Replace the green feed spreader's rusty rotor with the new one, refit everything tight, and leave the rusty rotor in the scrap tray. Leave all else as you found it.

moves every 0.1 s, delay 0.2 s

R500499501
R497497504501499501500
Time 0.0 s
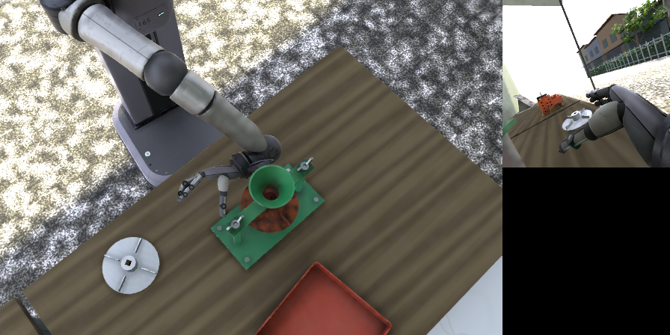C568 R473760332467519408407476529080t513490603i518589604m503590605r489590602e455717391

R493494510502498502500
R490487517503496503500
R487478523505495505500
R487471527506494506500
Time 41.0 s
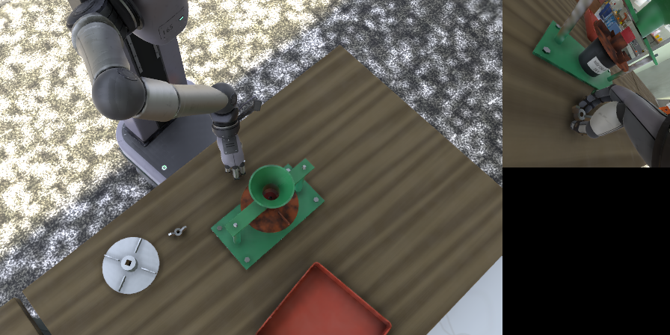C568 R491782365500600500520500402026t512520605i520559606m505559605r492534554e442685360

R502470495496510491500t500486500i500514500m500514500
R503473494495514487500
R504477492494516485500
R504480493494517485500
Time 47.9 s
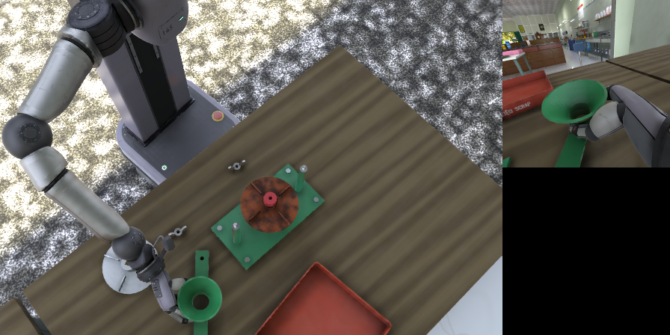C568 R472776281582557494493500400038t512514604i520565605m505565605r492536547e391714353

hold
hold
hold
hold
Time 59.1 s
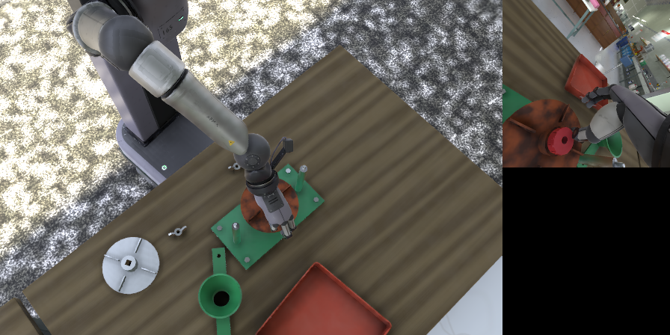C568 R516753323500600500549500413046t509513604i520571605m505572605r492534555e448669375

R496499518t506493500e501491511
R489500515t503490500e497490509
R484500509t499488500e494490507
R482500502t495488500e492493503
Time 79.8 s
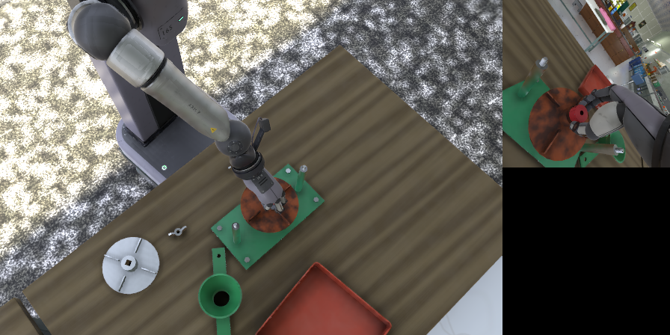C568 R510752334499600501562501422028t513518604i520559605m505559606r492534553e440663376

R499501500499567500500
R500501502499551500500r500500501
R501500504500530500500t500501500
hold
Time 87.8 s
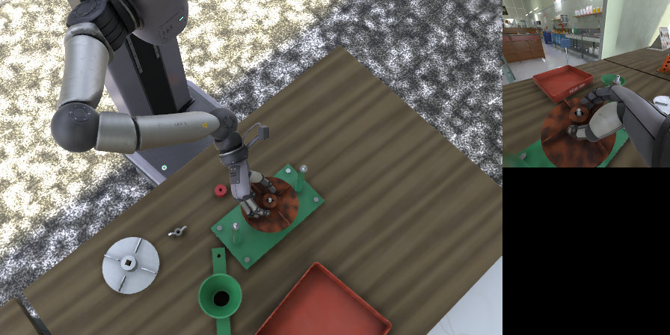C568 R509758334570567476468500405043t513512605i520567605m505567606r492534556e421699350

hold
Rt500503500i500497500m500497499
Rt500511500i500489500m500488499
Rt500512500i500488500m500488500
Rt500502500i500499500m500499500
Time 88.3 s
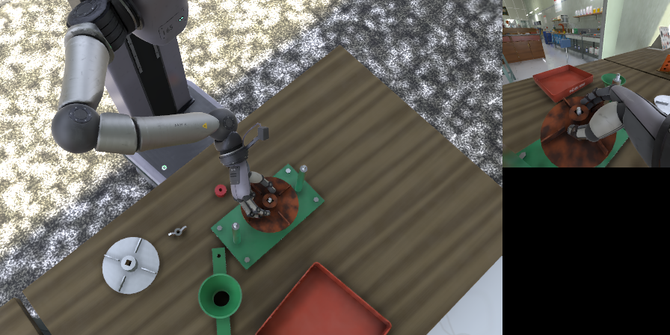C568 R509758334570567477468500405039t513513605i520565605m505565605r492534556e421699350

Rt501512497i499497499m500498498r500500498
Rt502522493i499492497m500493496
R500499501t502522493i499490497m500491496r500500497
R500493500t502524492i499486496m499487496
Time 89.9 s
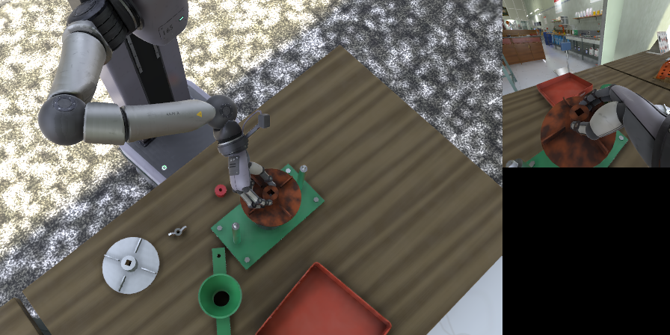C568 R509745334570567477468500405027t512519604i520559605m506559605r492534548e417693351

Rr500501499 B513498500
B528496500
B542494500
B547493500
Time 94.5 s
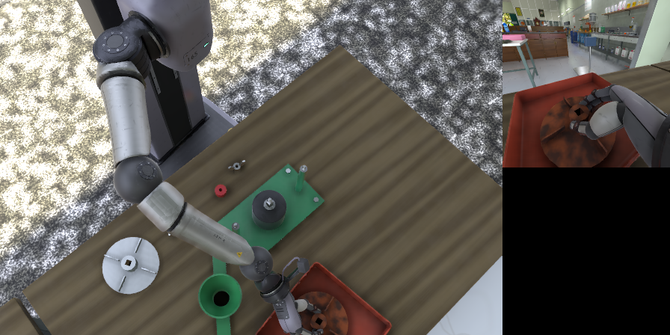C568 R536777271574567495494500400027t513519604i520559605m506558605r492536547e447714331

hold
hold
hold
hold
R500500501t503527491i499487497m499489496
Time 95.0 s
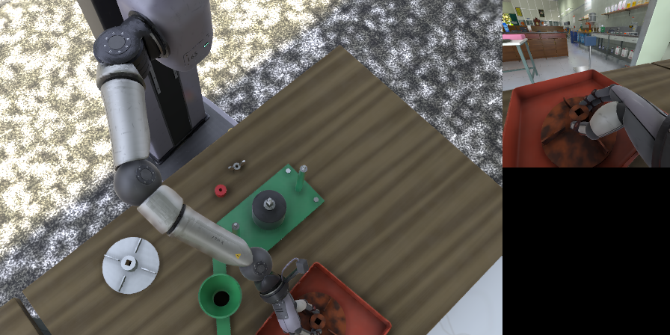C568 R535779271574567495493500400027t512519604i520559605m505558605r491536547e446718331

Rt501509498i500496499m500496499
Rt500499500i500501500m500501500
Rt500498500i500502500m500502500
Rt500497500i500503500m500503500
Rt500496500i500504500m500504500
Rt500495500i500505500m500506500r500499504
Rt500498500i500501500m500505500r501498505
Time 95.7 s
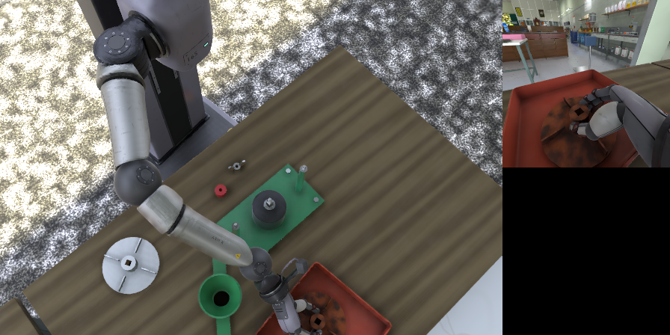C568 R535779271574567495493500400032t512516605i520562605m505561605r491536547e446719331

R500497501m500501500r501498506
R500490501t500501500
R500482501r500499503
R500471501r500500502
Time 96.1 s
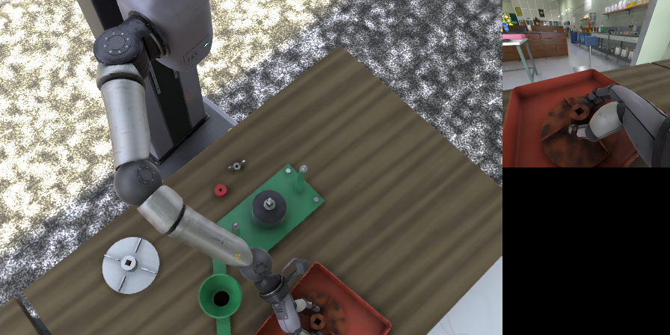C568 R536779271574567495493500400040t512513605i520565605m505566605r492534552e446719331

R500462501
R500457501r500500501
R500457502
R500463502
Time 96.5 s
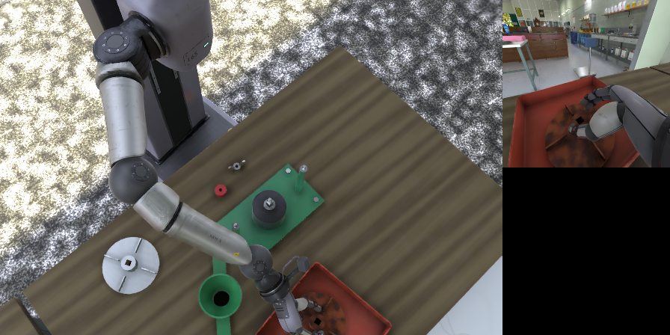C568 R536771271574567495493500400038t512514605i520564605m505565605r492534555e444713330

R500471501
R500482501
hold
hold
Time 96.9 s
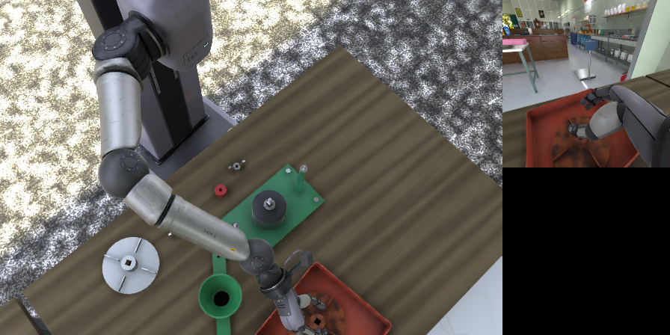C568 R536758271574567495493500400038t512514605i520564605m505565605r492534555e442706331

hold
hold
B495501500
B483502500
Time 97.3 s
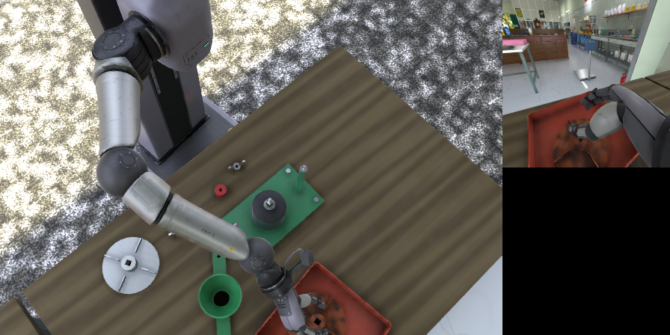C568 R535756271574567495493500400038t512514605i520564605m505565605r492534555e442705331

B468504500
R497495505 B457505500
B453505500
B457505500
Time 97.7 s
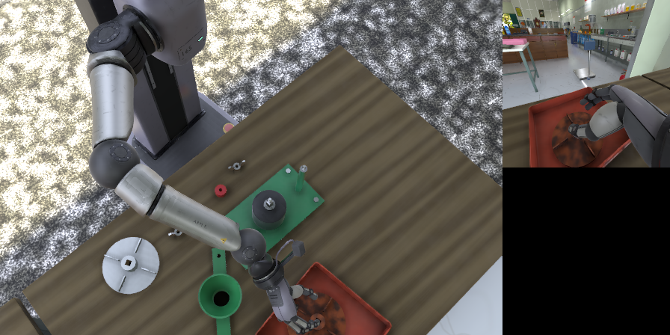C568 R530757277574567495493500400038t512514605i520564605m505565605r492534555e437705336

B469504500
B486502500
hold
hold
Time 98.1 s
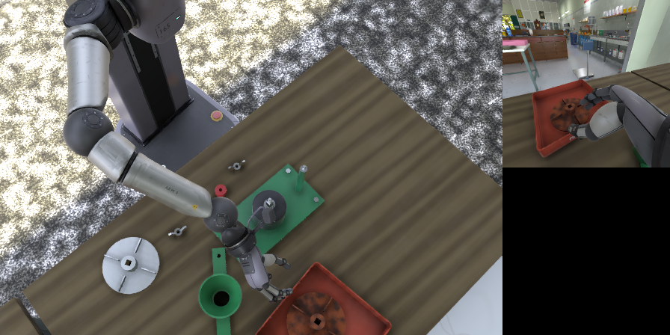C568 R518755291574567495493499400038t512514605i520564605m505565605r492534555e425705350

hold
hold
hold
hold
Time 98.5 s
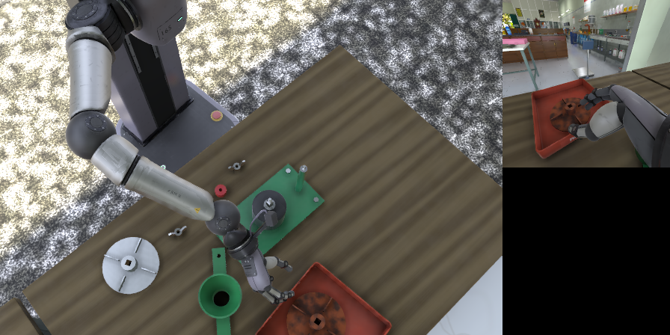C568 R519757290574567495493500400038t512514605i520564605m505565605r492534555e425705350

hold
R497495501502498499500t500498500i500503500m500502500
R493488502505495497500
R485481502508492493500
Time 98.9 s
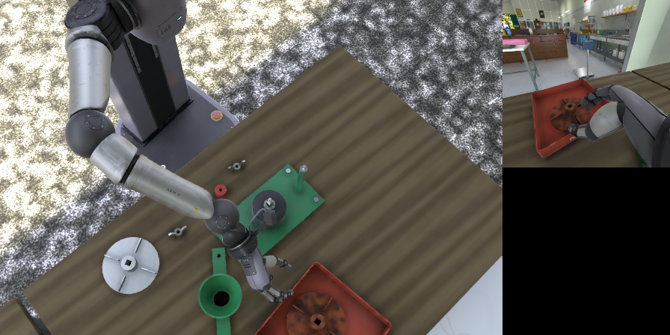C568 R519757290574567495494500400038t512514605i520564605m505565605r492534555e425705350

R478478503509491489500
R470478504510492484500
R462482506510494481500
R456487507509498479500
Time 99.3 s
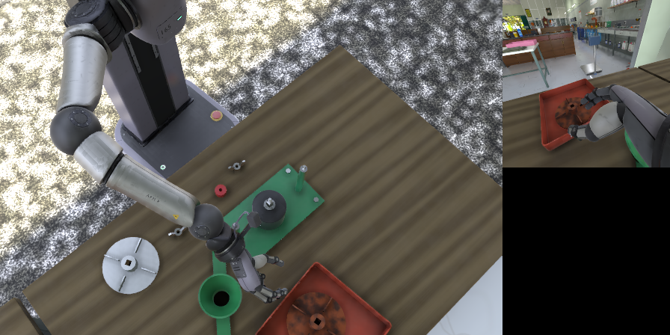C568 R514751291579560508503509400042t512512605i520567605m505567605r492534555e419702350

R452492508509501479500
R450496510509504479500
R450499511510506479500
R450501512510507480500
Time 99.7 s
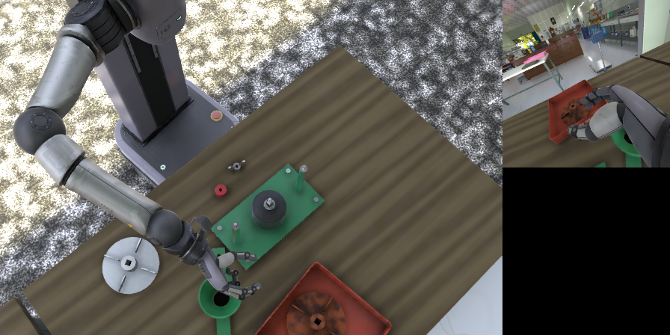C568 R499746293591538515508519402042t512512605i520567605m505567605r492534555e401704351

R451503512510509480500
R453504512509510481500
R455505512508512481500
R457505512508513482500e463530530
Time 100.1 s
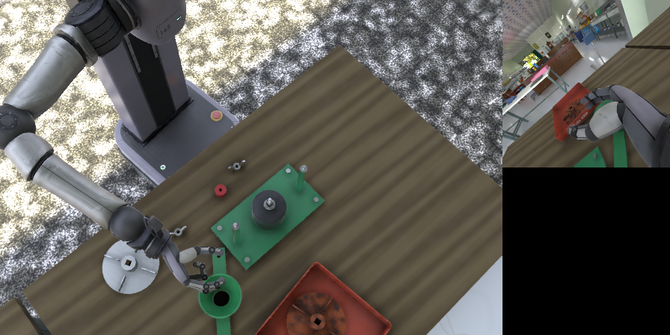C568 R482746295599514510505529404042t512512605i520567605m505567605r492534555e383712357

R459505512507515483500e466531531
R461504511507516485500e470523530
R462505511508518488500e475514528
R464505510508520491500e479504524
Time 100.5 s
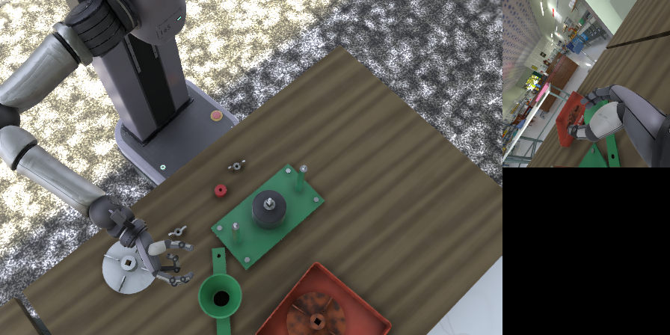C568 R466747298599492494497537407042t512512605i520567605m505567605r492534555e369721366

R466505509509521494500
R469506508510521498500
R471506508512520501500
R473507507514518505500
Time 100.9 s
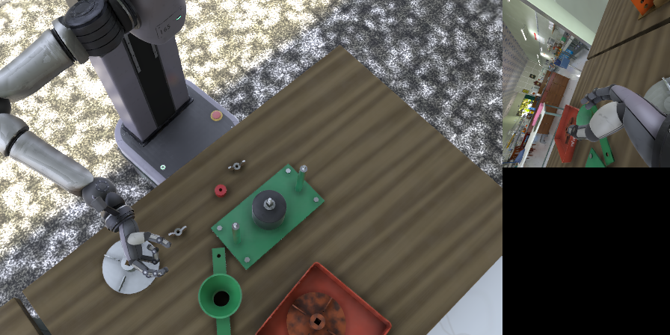C568 R454749300594483470481547414042t512512605i520567605m505567605r492534555e362724375

R475508507515517507500
R477509506515516509500
R479511506515515510500
R481512506515514511500
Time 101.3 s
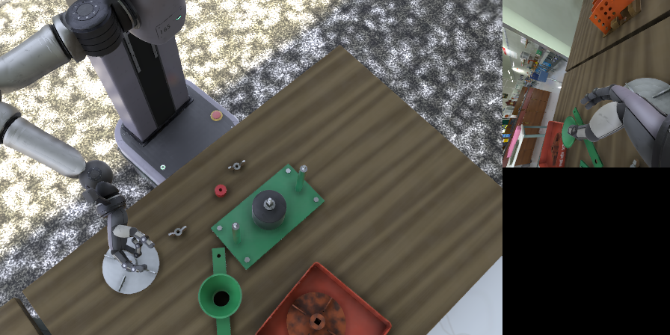C568 R444752302585495448460558429042t512512605i520567605m505567605r492534555e358720380

R483513506515513513500
R486514505514513514500
R488514504513512516500
R491514503512511517500
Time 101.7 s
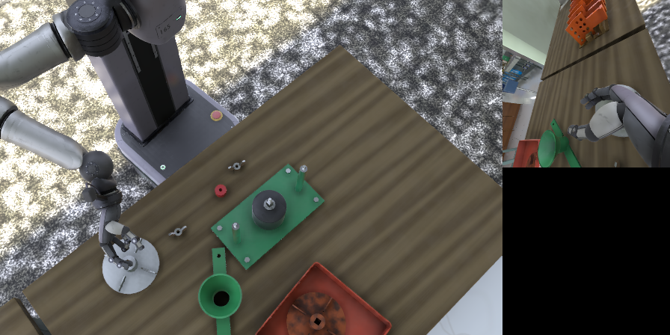C568 R436756303575516436441562448042t512512605i520567605m505567605r492534555e357717380

R493514502510510519500
R495513502508509520500
R496513502506508521500
R497512502504507522500
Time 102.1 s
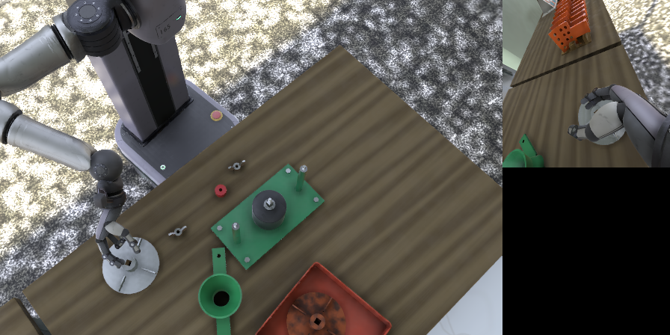C568 R432762304560539430424554465042t512512605i520567605m505567605r492534555e360716376

R499511501503506523500
R499511501502506523500
R500510501501505523500
R500510501500504523500
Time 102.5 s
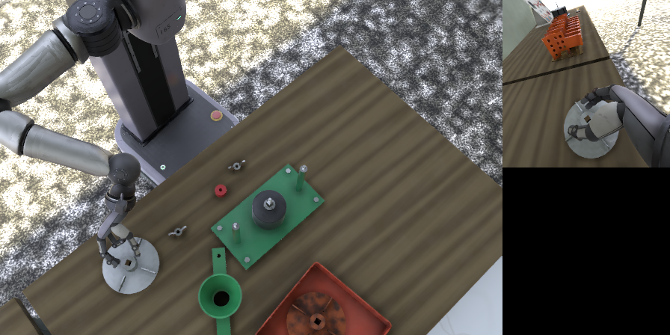C568 R431767304542556429410534474042t512512605i520567605m505567605r492534555e367716368

R500508501500504521500
R500507501500503517500
R500505501500502513500
R501503501500501508500
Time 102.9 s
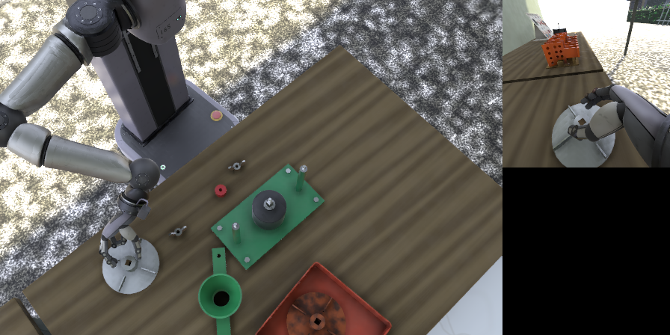C568 R430771304522565427403509479042t512512605i520567605m505567605r492534555e376717361

hold
R501500501
hold
hold
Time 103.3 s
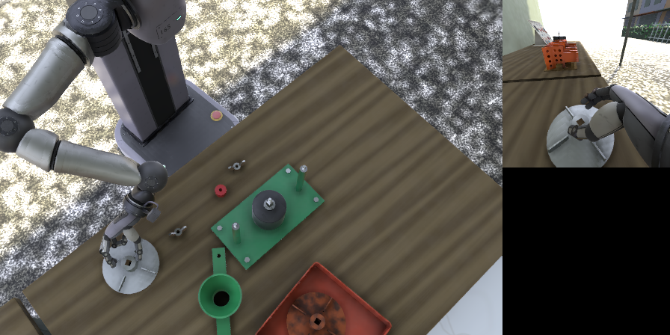C568 R430772304515567427402500480042t512512605i520567605m505567605r492534555e380718359

hold
hold
R500500500
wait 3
R501506500500497500500
R500513500500495500500
R500519500500494500500
R500519501
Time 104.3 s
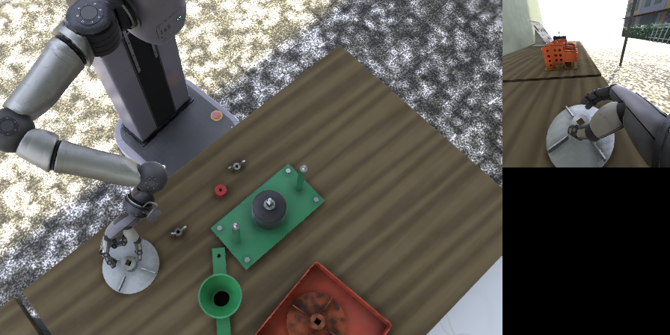C568 R429773304516567427402500479042t512512605i520567605m505567605r492534555e380718359

R501514501
hold
hold
hold
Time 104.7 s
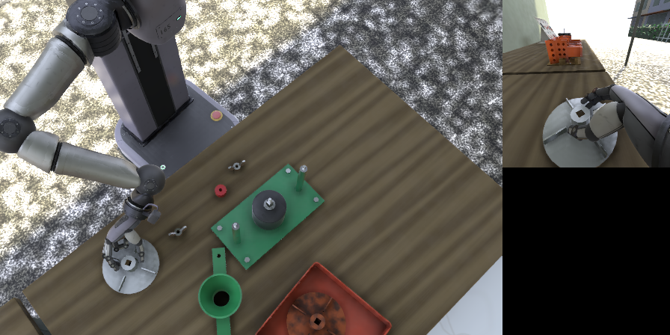C568 R429779304519567428403500474042t512512605i520567605m505567605r492534555e380719358

hold
Rt500509500i500491500m500492500
Rt500512500i500488500m500488500
Rt500509500i500491500m500491500
Rt501509498i499497499m500498499r500500499
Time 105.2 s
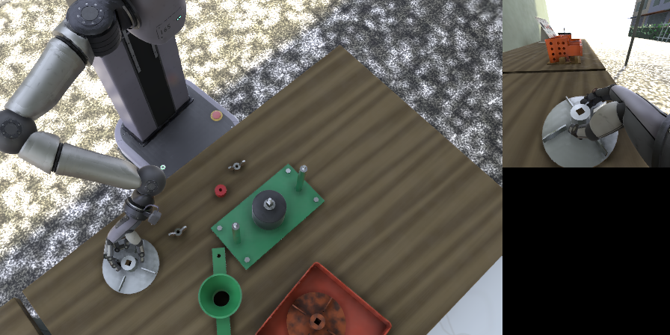C568 R430780304519567428403500474034t512516605i520563606m505563605r492534555e380719358

Rt502523493i498492497m499493496r500500498
Rt504534486i498486495m499487494r500500497
R500494501i498485495m499485494
R500486501t504533486i498482494m500482493r500500498
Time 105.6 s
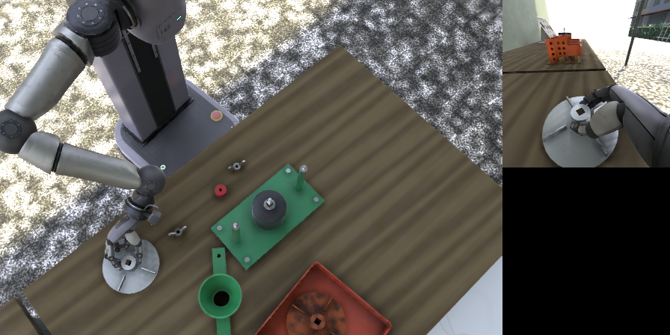C568 R430780304519567428403500474028t512520604i520560605m505561605r492534554e380719358

R506476505500498500500t504532486r500500498
R516468512500494500500r500500498
R528463519500490500500
R536461524500487500500i498482495r500500498
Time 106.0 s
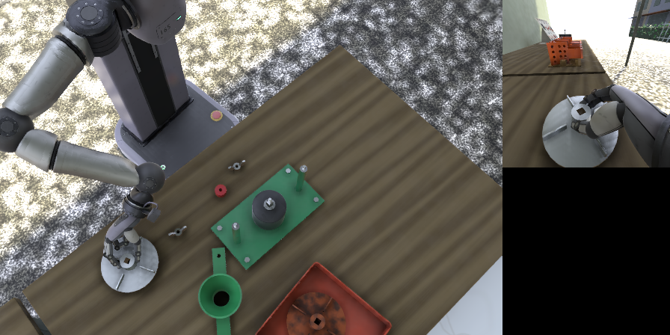C568 R430775305520567429404500473027t512521604i520560605m505561605r492534551e379719359

R541460527500485500500
R542461529500484500500
R543461529500485501500r500501498
R543461529501486502500
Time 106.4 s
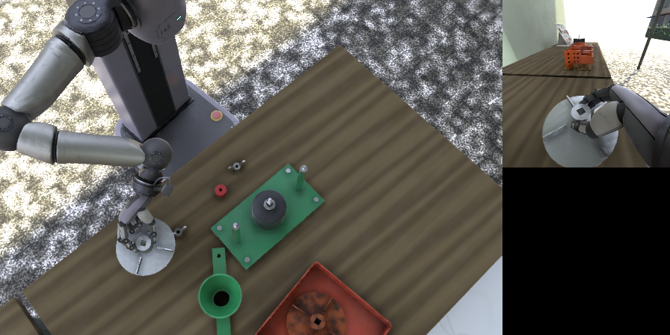C568 R443762313531567433409500458026t512521604i520560605m506561605r492534549e379717359

R543461529502487502500e526495487
R543461529503488502500e530495486
R543461529503488502500r500501499e531493487
R544461529502486502500e532488488
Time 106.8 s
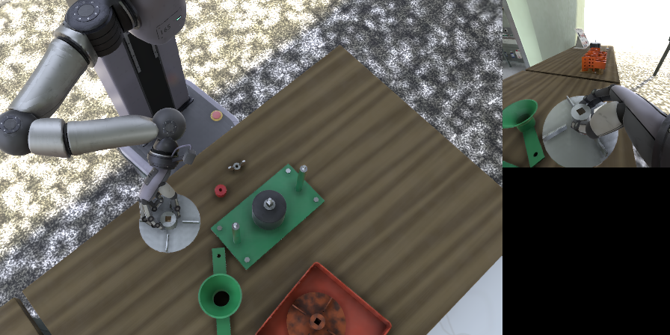C568 R458749323540569440417500444026t512521604i520560605m506561605r492535547e385715355

R544464527501484500500
R545468525499481498500
R546477521498479497500
R548486517497479496500
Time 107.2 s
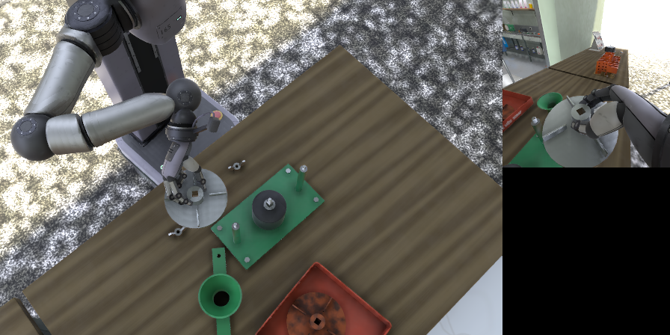C568 R473737333549571449428500431026t512521604i520560605m506561605r492536547e397711351

R550499510497479497500
R553513502498480498500
R552524495499482499500
R548530491500484499500
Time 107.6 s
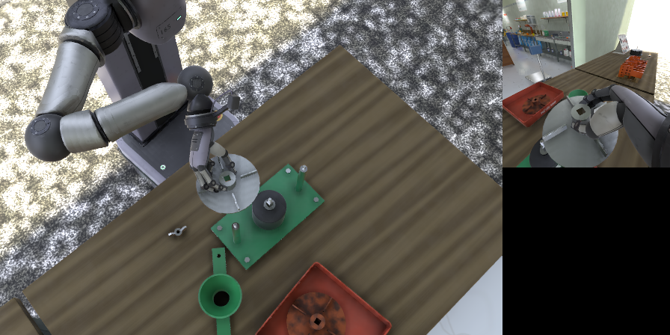C568 R490733338562568461447500415026t512521604i520560605m506561605r492536547e405709350

R540529490500487500500
R531525492500490500500e512512498
R520517495500493500500
R510509498
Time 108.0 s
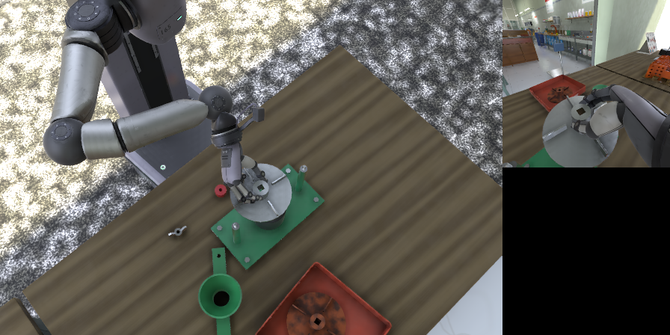C568 R506742335569567473463500407026t512521604i520559605m506561605r492536547e412711349

hold
hold
hold
R500502500500497500500
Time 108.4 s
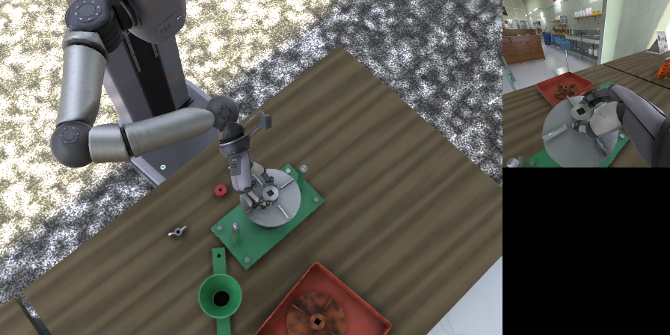C568 R510746334570567476467500405026t512521604i520559605m506561605r492536547e415714349

R501506499501494501500
R501511499501493502500
R500514500501494502500
R500515501
R500516502
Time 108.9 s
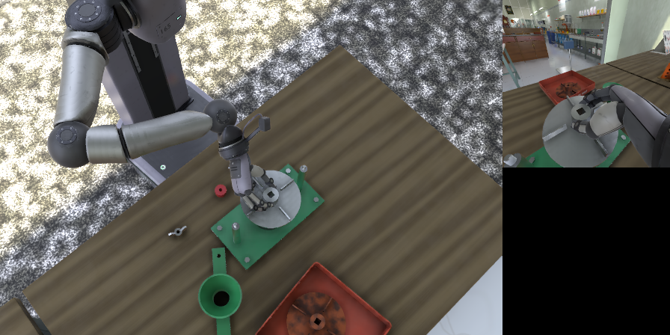C568 R510748334570568480472501404026t512521604i520559605m506561605r492536547e413714349

R500517501
R500518501
R500517501
R500514501
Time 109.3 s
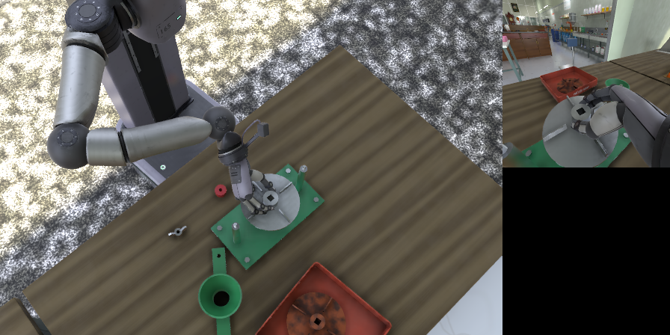C568 R510754334570569483475501403026t512521604i520559605m506561605r492536547e413716349

R501509501
hold
hold
hold
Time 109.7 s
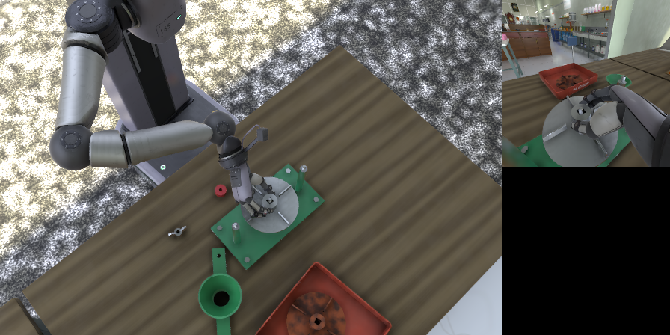C568 R510759334570569483475501403026t512520604i520559605m506560605r492536547e413717349

R501499501500500500500
hold
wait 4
R500499501
hold
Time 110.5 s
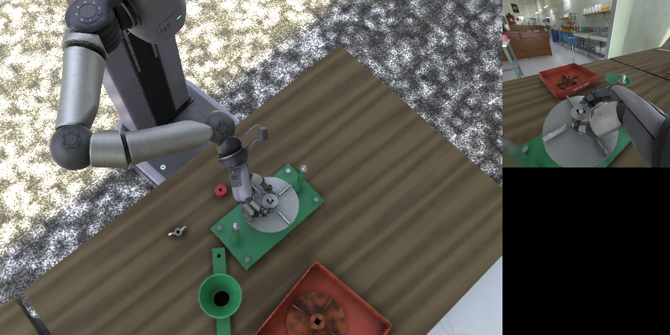C568 R510759334571569483475501403026t512521604i520559605m506560605r492536547e413717349

Rt502524492i498488497m499488496
Rt501507498i499496499m500496499
Rt500499500i500501500m500501500
Rt500498500i500502500m500502500
Rt500498500i500503500m500503500
Rt500496500i500504500m500504500
Rt500495500i500504500m500504500r500499504
Rt500497500i500502500m500501500r500498506
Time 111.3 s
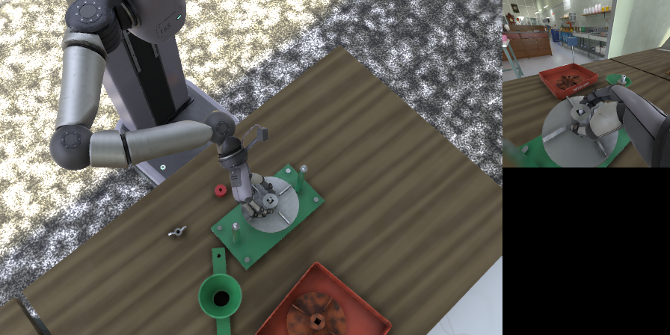C568 R510759334571569483475501403032t512517604i520562605m506563605r492536547e413717349

R500498501m500499500r500499507
R501490500r500499505
R499482501500499502500t500503500i500497500m500497500r500500503
R490477506500496506500t501510499i499495500m500497500r500500501
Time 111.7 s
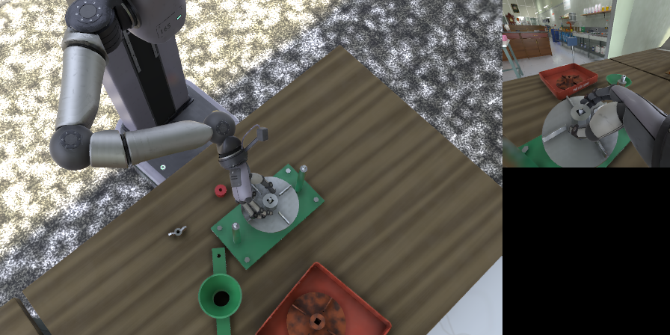C568 R510759334571569483475501403039t512513604i520565605m506565605r492534552e413717349

R479477512500493511500t500502500i500498500r500500501
R470480516500491515500t501511498i499494499m500495499r500500499
R467485518500489518500t500497500i500501500m500500501r500500501
R467492518500488519500
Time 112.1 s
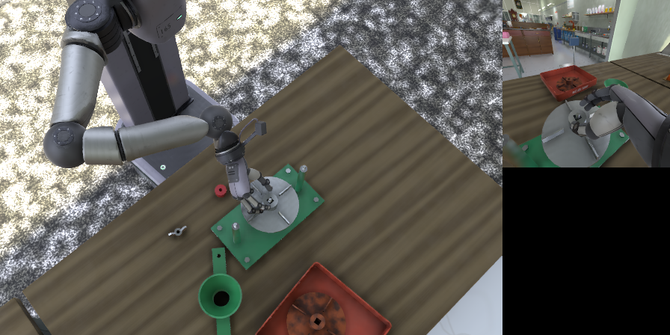C568 R507752335567573485479500402030t513519604i520561605m506562605r492534555e410714349

R469498517499488520500m500502501r500500501
R472506516499488520500
R476513514499488520500
R481520512500488520500
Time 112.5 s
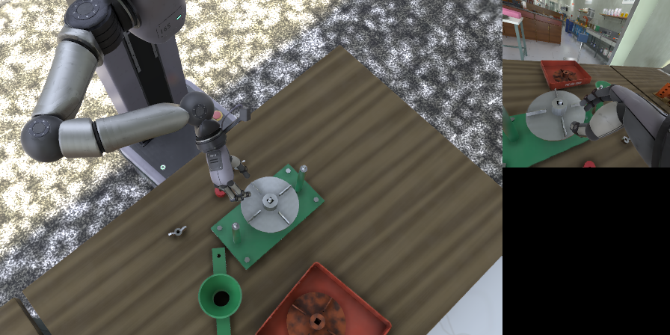C568 R495749341551585493492496400032t513517604i520562605m506562606r492534556e401710350

R485526510500488520500
R488533508500488520500e502508498
R490537507499488519500
R491538506499489518500
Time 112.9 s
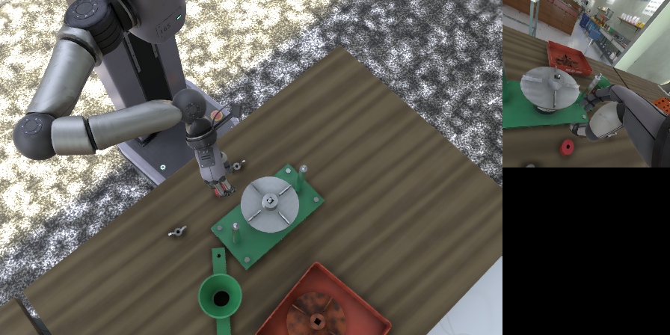C568 R487756346531595498508495400033t513516604i520562605m506562606r492534556e399710351

R493536506499490517500
R494529505500491514500
R496521504500493510500
R498512503
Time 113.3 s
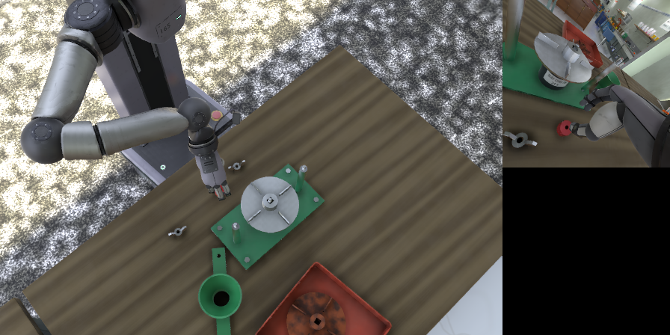C568 R483769348509600500522498403033t513516604i520562605m506562606r492534556e402713350

R499505502
R500501501500500501500
hold
hold
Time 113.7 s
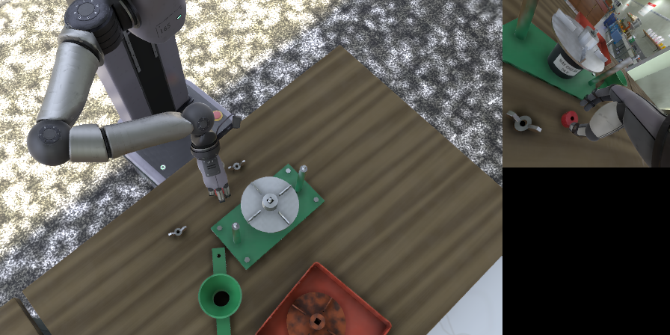C568 R482774348501600500528500404033t513516604i520562605m506562606r492534556e404714350

R500500501
R500507501
R499515502
R499519502
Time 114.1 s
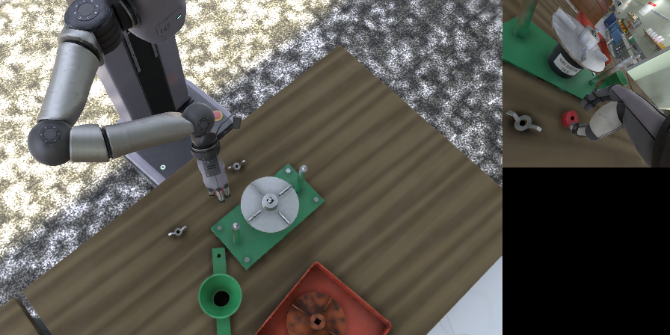C568 R482775348500600500528500404033t513516604i520562605m506562606r492534556e404714350

R500518502
R500512501
hold
hold
